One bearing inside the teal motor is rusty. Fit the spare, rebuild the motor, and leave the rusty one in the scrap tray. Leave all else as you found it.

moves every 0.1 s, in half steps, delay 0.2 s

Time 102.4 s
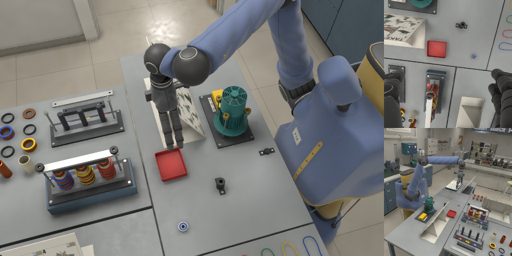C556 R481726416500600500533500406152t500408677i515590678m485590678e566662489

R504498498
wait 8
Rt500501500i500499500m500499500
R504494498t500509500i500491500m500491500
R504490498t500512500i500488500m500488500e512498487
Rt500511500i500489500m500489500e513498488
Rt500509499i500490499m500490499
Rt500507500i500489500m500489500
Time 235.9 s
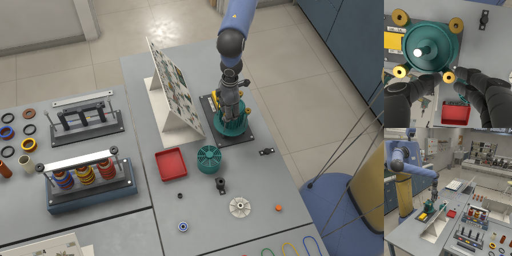C556 R535788469500600499515499401021t500477677i515521678m485521678e566665566

R506496498500600500500
R504498498500598500500
R504500498501598502500e504518505
R503500497501598502500
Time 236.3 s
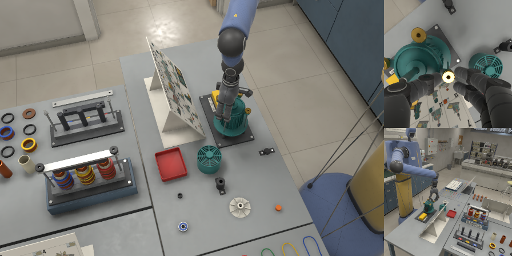C556 R535788469499600499446499416021t500477677i515521678m485521678e567669567

R505500496500598500500e499510498
R505502496500600500500
R503500497501586502500
R504500498501550502500
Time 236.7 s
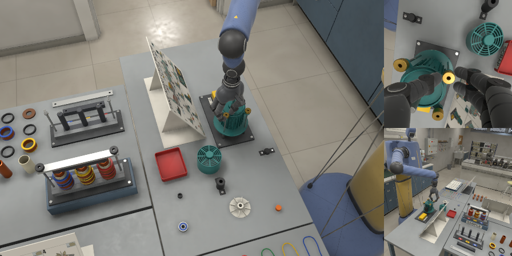C556 R535789469498600500404498472021t500477677i515521678m485521678e567671567

hold
R504496498500502500500
hold
R501496497t500506500i500494500m500495500
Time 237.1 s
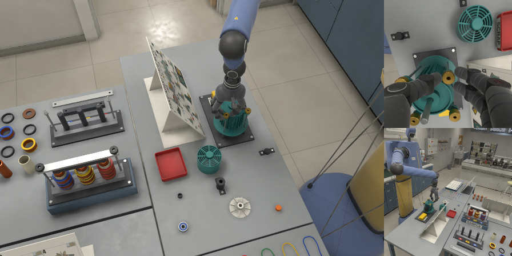C556 R535789469498600500400498494021t500477677i515521678m485521678e567672567

Re501496502
Rt500503500m500495500e497482499
R501498497500496500500t500500499m500495500
R502498499500490500500i500499499m500495500e500484500
R502496499500478500500t500506498i500497499m500498499e502486504
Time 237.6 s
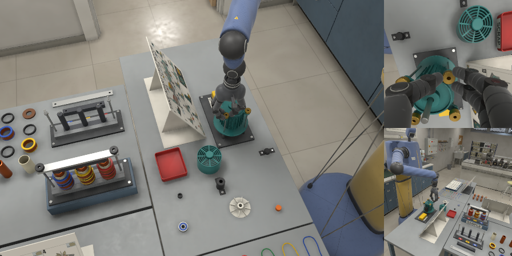C556 R535789469498600500400498494015t500479678i515516679m485517678e566670566

R504498498500458500500t500511497i500494498m500496498
R504500500500432500500t500512496i500493497m500496497
R500496500500410500500i500492497m500494497e502486504
R500498500500404500500
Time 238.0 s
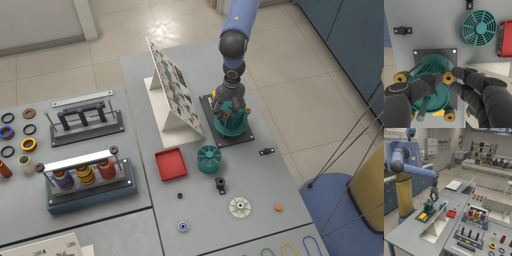C556 R535789469498600500404498471011t500482677i515515678m485515678e566668567

R500498500500402500500t500510497m500494498
R499498498498400501500e501488502
R499498498500402500500
R499498498500402500500
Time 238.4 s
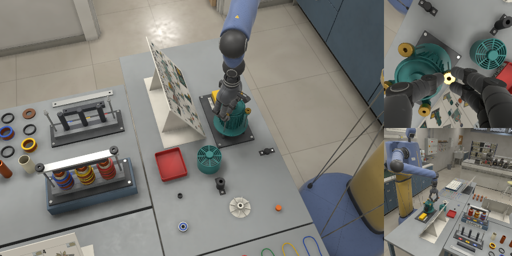C556 R535789469499600499445498416010t500482677i515514677m485514677e566664566

R499500498500400500500t500506498i500496499m500498500e497486497
R499500498498400501500t500505498i500497499m500499500
R499500498500400500500
R499500498500400500500e495484493
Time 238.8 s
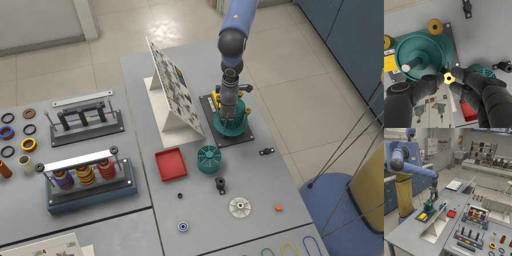C556 R535789469500600498514498401009t500482677i515514678m485514677e566661565

R498500496500402500500e495492493
R500500496500404500500
R501500497500408500500
R502500495500406500500
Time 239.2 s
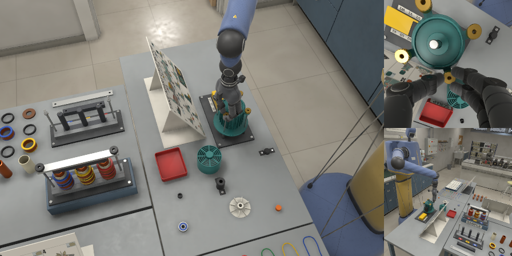C556 R534789469502600499575498434010t500482676i515515678m485514677e564659563

R502500495500402500500
R503500497500398500500e494482490
R503500497498398501500
R503500497498396501500
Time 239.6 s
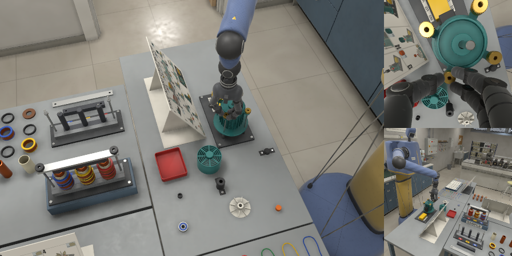C556 R534789469502600500600498498009t500483676i515515678m485514677e563656561

R505500496500396500500e494482485
R506500498501396502500
R504500498501396502500e495480487
R504500498500398500500
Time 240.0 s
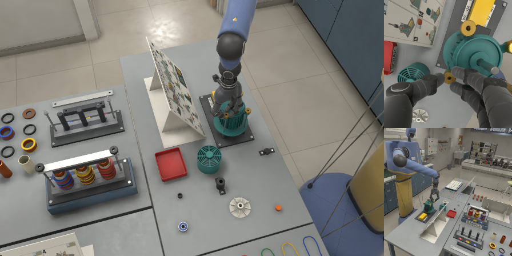C556 R534789468502600501574498567009t500483676i515515678m485514677e562651558

R504500498500398500500e496484491
R504500500500398500500
R504500500500398500500e498480490
R504502500500398500500
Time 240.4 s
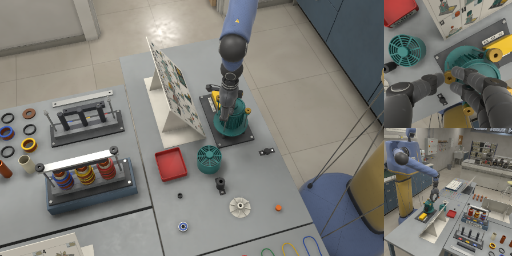C556 R535788468500600502509498600009t500483676i515515678m485514677e561647555

R504500498500400500500
R503500501500400500500e500482496
R503500501500402500500
R502500499500416500500
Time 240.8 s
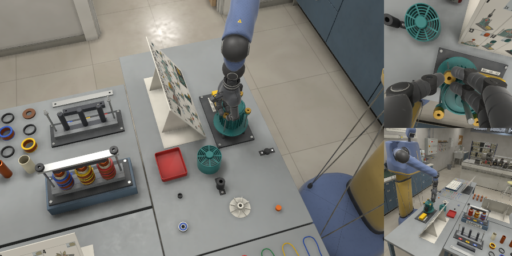C556 R535788468499600502440498580009t500482676i515515678m485514677e561642553

R502500499500452500500
hold
hold
R504500498500502500500t500504499m500499500
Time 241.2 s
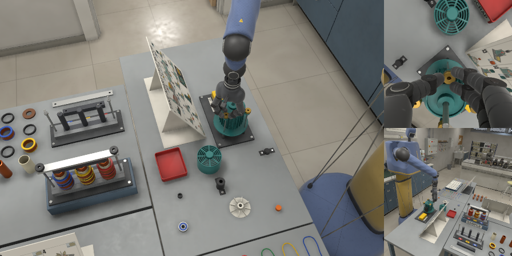C556 R535788468498600501410498543009t500482676i515514678m485514677e561640553

R504500498500504500500t500502499i500499499m500499500e502518510
R503502497500512500500t500499500i500501500m500501500e503532518
R504500498500524500500t500498500i500502500m500502500
R501492497500554500500t500497500i500503500m500503500
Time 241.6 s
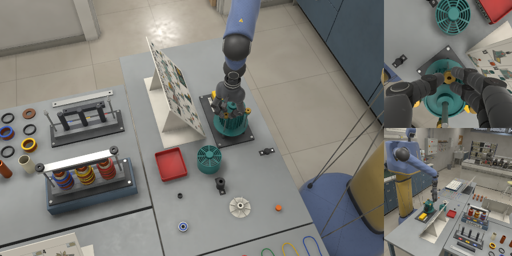C556 R535788468498600501410498544010t500482676i515515677m485514677e561643554

R501484497500584500500t500496500i500504500m500504500
R501478497500598500500t500498500
R501478497501600502500i500503500m500503500
R503480497501602502500e502512506
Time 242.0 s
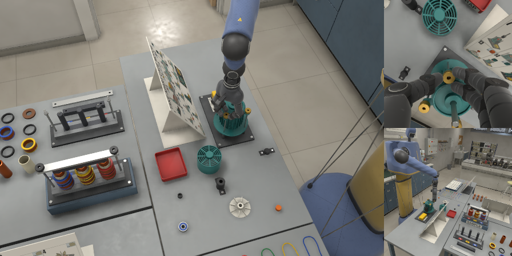C556 R535787468499600501438498579017t500478676i515518677m485518677e562646557

R505486496500602500500i500502501m500502501e502512504
R506490493500600500500
R510494492500598500500
R516496491502596499500
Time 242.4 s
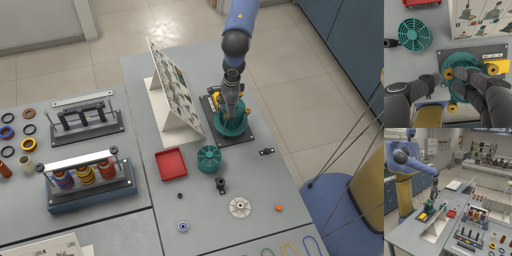C556 R535784468500600502507498600020t500478677i515520678m485520678e563648558

R520498490502598499500e499520503
R523498488500598500500e502518504
R528498489500594500500e503518507
R532498493500592500500e505504511
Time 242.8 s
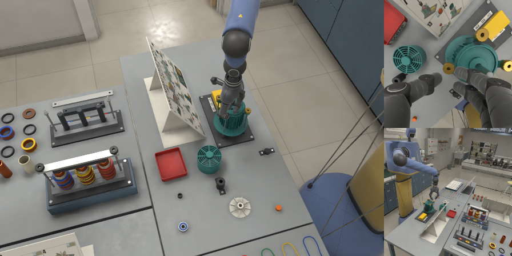C556 R538783466501600502570498571021t500478677i515521678m485521678e563652559

R532496498501590502500e506504509
R532498500501588502500e508514514
R536498503500590500500e512518525
R536494509500592500500
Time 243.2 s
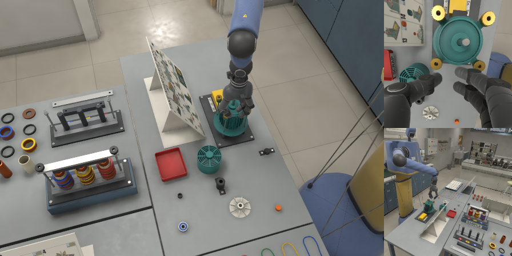C556 R544784465501600500599499513021t500478677i515521678m485521678e564654561

R538500515500594500500
R533498517500596500500e519518531
R530498520500598500500e521512535
R527496519500596500500
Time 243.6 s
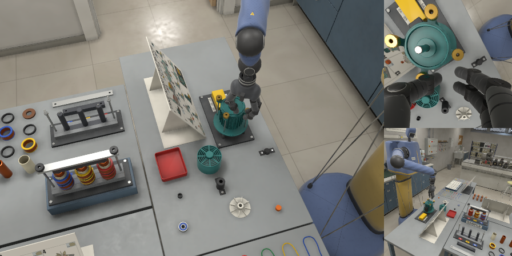C556 R551783468501600499585499448021t500478677i515521678m485521678e567657567

R524498521499598498500
R519500520499600498500
R516498517502600499500
R512498513502600499500
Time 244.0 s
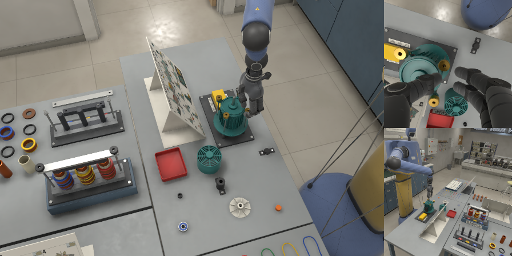C556 R556784472500600498531498405021t500478677i515521678m485521678e571660574

R509502507500600500500e508504510
R506506504500600500500e505502507
R504508500500600500500
R506510498500600500500
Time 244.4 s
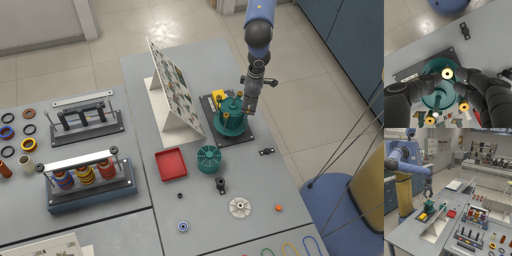C556 R557784475499600498460498409021t500478677i515521678m485521678e573662576

R506514498500602500500
R505514496502600499500e497514497
R503514497502594499500e496510495
R503506497501560502500e500506500
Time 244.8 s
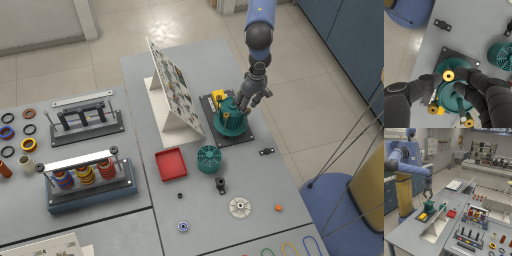C556 R558787475499600499409498459021t500478677i515521678m485521678e572666575

hold
hold
R502498499500500500500
Rt500504500i500495500m500496500
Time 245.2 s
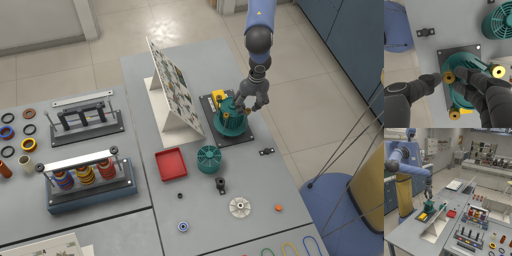C556 R558789475498600500400498493021t500478677i515521678m485521678e572666575

Rt500505500i500494500m500495500
R502498499500498500500t500505500m500495500
R502498499500496500500t500502500i500494500m500495500
R502498499500494500500t500499500i500494500m500495500
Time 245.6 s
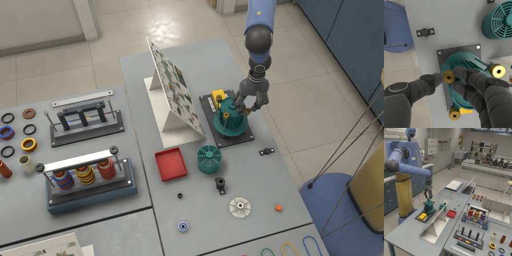C556 R558789475498600500400498493014t500481677i515517678m485517678e572666575

R502498499500480500500i500499500m500495500
R502498499500464500500i500500499m500494500
R504498498500438500500m500494500
R504498498500416500500t500504498i500495498m500497498e503496503
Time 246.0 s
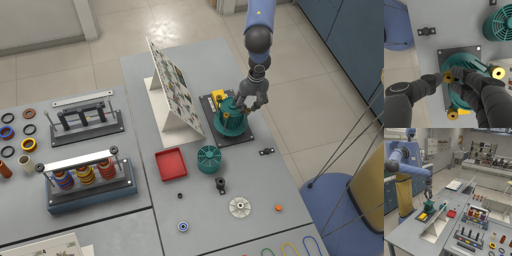C556 R558789475499600499402499483011t500480677i515515679m485513679e572666575

R504498498500406500500t500507498i500493498m500498498
R504500498500406500500m500497498e502488504
R504500498500404500500i500494499
R504500498500402500500t500504498i500494498m500497499
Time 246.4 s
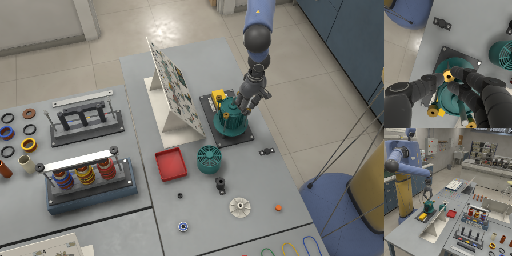C556 R557789475499600499428499431005t500483676i515513678m485510677e572664575

R504500498500402500500t500505498i500493498m500496498e502494504
R504500498500404500500t500506498m500496498
R504500498500402500500t500506498i500492497m500495498
R504500498500400500500e497494499
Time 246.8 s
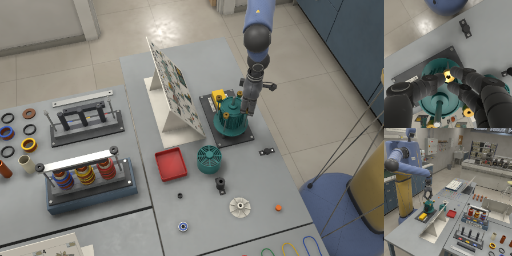C556 R557789475499600498489498401004t500485675i515513678m485509677e572663575

R502500499502398499500t500501499i500495498m500498499
R502500499502400499500t500501500e494490491
R502500499500402500500t500502500m500497499
R503500501500400500500e497490497
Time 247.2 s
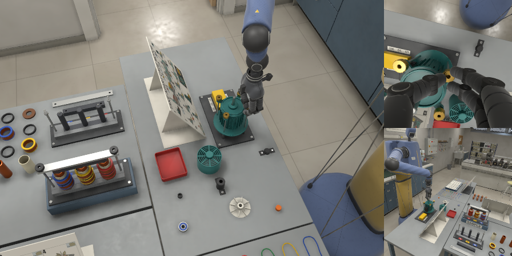C556 R557789475501600499558499418004t500485675i515513678m485509678e571661573

R503500501500400500500
R502502499500400500500
R504502498500400500500t500502499i500493498m500496498e497492493
R502502499501400502500t500501500i500494499m500497499
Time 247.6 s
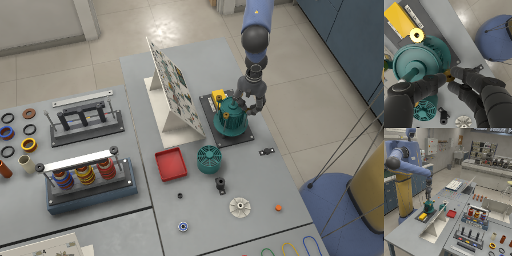C556 R557789474502600499597498477003t500486675i515513678m485510678e570659572

R502500499501400502500e494488491
R502502499500400500500i500494498
R502502499500398500500
R502502499500398500500t500503498i500494497m500496498e497494493
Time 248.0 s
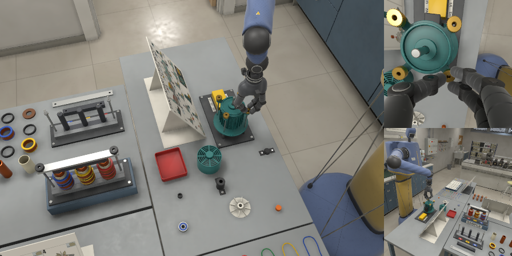C556 R557788474501600500589499546003t500485676i515513679m485510678e568655570

R502502499501400502500t500501499i500495498m500497499
R502502499501400502500e497490493
R501502497500400500500i500496499m500498499
R501502497500398500500e498490496
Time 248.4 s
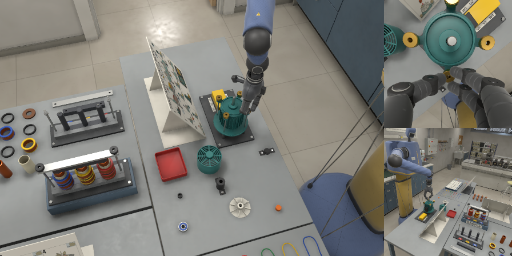C556 R558789474501600502535498594003t500485675i515512678m485510678e568653568

R501502497498400501500
R501500497498400501500e502488499
R501502497498400501500
R501502497500400500500
